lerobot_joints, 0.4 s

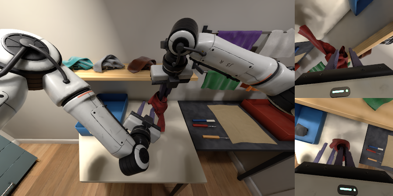R joints 94 25 -71 100 -103 101 65, 516 -72 307, 37 4 -93, 11 -99 0, 8. L joints 111 -1 -132 124 -162 96 -71, 511 -3 246, 97 -14 -20, 22 84 50, 42. Torso joints 394. Base. Head 0 38. Camera 156 0 576, 79 0 -61, 0 -100 0
{"right_j1.pos": 94.2, "right_j2.pos": 24.6, "right_j3.pos": -71.4, "right_j4.pos": 99.8, "right_j5.pos": -103.4, "right_j6.pos": 101.1, "right_j7.pos": 65.2, "right_grip.pos": 6, "left_j1.pos": 110.8, "left_j2.pos": -1.0, "left_j3.pos": -132.4, "left_j4.pos": 124.4, "left_j5.pos": -162.1, "left_j6.pos": 96.1, "left_j7.pos": -70.9, "left_grip.pos": 33, "t1.pos": 393.8, "forward.pos": 0.0, "left.pos": 0.0, "turn_left.pos": 0.0, "pan.pos": -0.1, "tilt.pos": 37.8}

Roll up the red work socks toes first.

{"right_j1.pos": 94.1, "right_j2.pos": 24.3, "right_j3.pos": -71.5, "right_j4.pos": 99.8, "right_j5.pos": -103.6, "right_j6.pos": 101.4, "right_j7.pos": 66.4, "right_grip.pos": 6, "left_j1.pos": 111.1, "left_j2.pos": -2.2, "left_j3.pos": -134.2, "left_j4.pos": 124.2, "left_j5.pos": -163.9, "left_j6.pos": 96.7, "left_j7.pos": -71.5, "left_grip.pos": 34, "t1.pos": 393.8, "forward.pos": 0.0, "left.pos": 0.0, "turn_left.pos": 0.0, "pan.pos": -0.1, "tilt.pos": 37.8}
